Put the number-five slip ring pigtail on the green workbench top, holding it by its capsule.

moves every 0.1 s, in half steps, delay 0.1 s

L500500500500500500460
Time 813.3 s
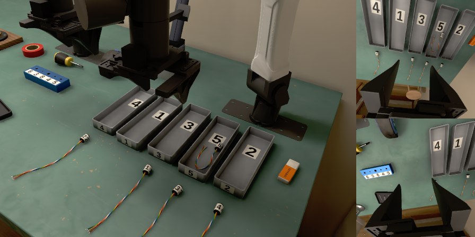C539 R447577407499600503585502448075 L498577365502600502585499447075

L514508502499500498460
L536520505498502496460
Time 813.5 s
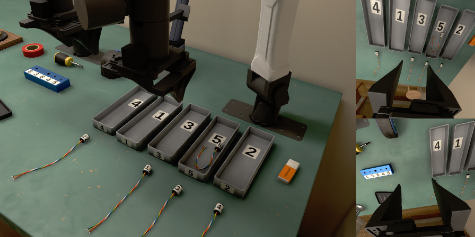C539 R447577407499600503585502448075 L498577365502600501585499447049

L559536512497502495481
L574544512495502494500
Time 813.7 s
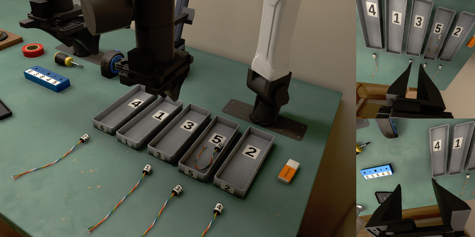C539 R447577407499600503585502448075 L503580366504600501584497446019

L581550509495502494500
L583552508495504494500
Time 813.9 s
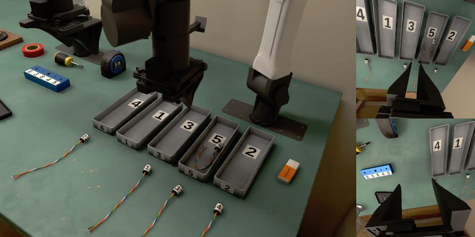C539 R447577407499600503585502448075 L509584367506600500584495446019

L576556507497502493500
L565560507496502491500
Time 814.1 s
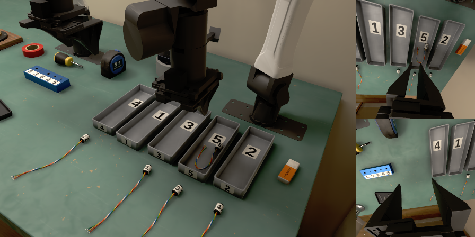C539 R447577407499600503585502448075 L516589368508600498583493445019

L548560504497502493500
L534552502
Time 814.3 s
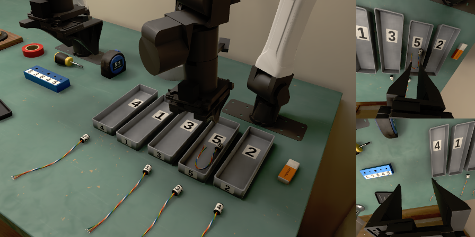C539 R447577407499600503585502448075 L522595368511599497583490445019

L519536498499502498500
L509520496
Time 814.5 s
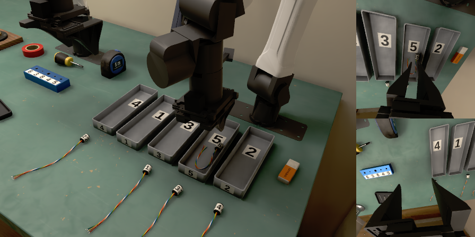C539 R447577407499600503585502448075 L525599368512599497583489445019

L505510496
L503506497
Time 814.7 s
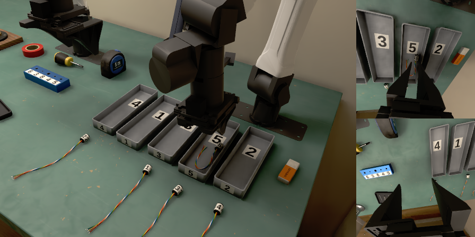C539 R447577407499600503585502448075 L525601368511599496582489444019

L504506498499500498500
hold
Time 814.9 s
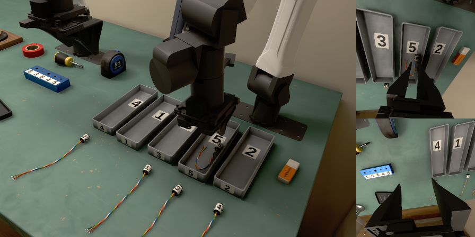C539 R447577407499600503585502448075 L525601368511599496582489444019

hold
L502502499
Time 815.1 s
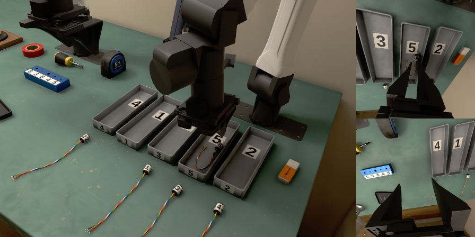C539 R447577407499600503585502448075 L525601368512599496582488444019

hold
L504508498
L505520497499498498500
L506530499498498496500
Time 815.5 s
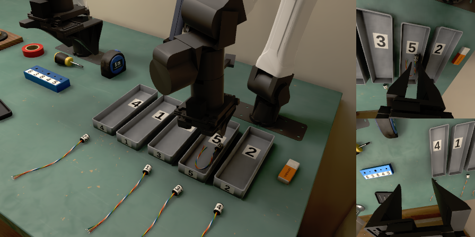C539 R447577407499600503585502448075 L525602368511599496582488444019

L507536497
L509534496
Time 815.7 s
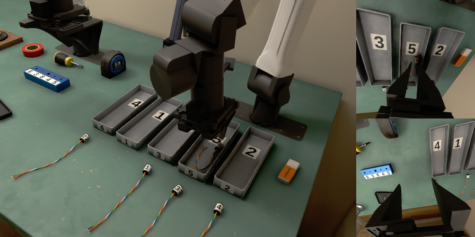C539 R447577407499600503585502448075 L525604368512599496582487445019

L507530497
L505522497
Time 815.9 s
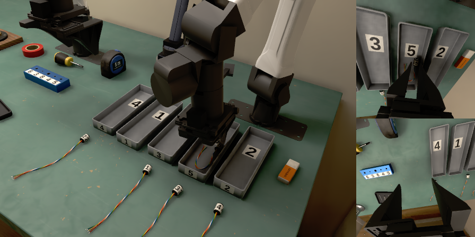C539 R447577407499600503585502448075 L526607367513599496583487445019

L504516498
L504510498
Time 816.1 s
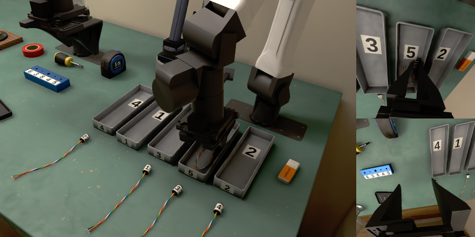C539 R447577407499600503585502448075 L526609367513599496583487445019

hold
hold
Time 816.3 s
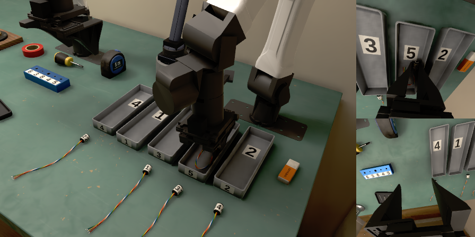C539 R447577407499600503585502448075 L526610367512599496583487445019

L504502500499500498490
hold
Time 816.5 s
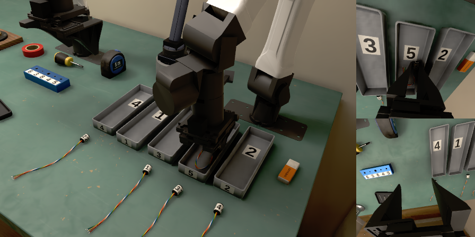C539 R447577407499600503585502448075 L526610367512599496583487445019

hold
L502496499
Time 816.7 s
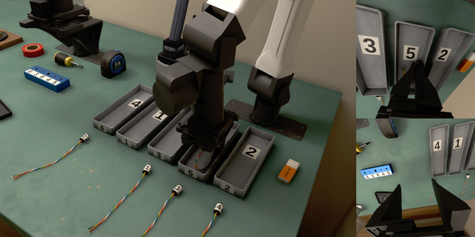C539 R447577407499600503585502448075 L526610367513599495583487445012

L500484500500500500497
L498466501500500500500
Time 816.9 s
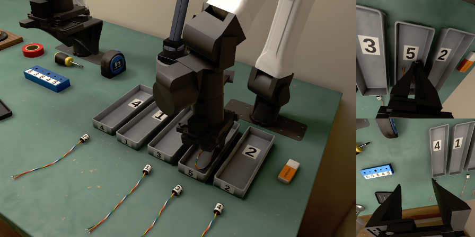C539 R447577407499600503585502448075 L527610368513599496583487445012

L492446502
L491438500
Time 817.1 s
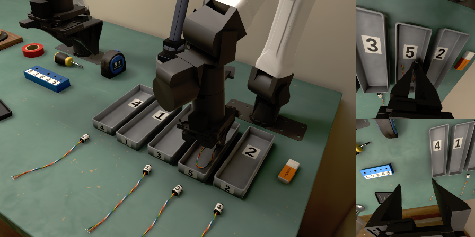C539 R447577407499600503585502448075 L527607368513599496582487445012

L490440498
L489450496
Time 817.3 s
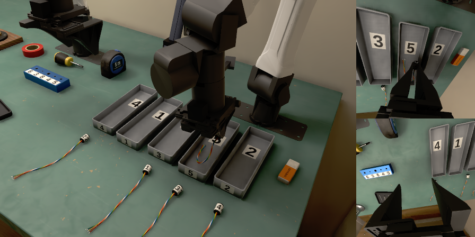C539 R447577407499600503585502448075 L526601368513599496582487445012

L487464495
L488478497
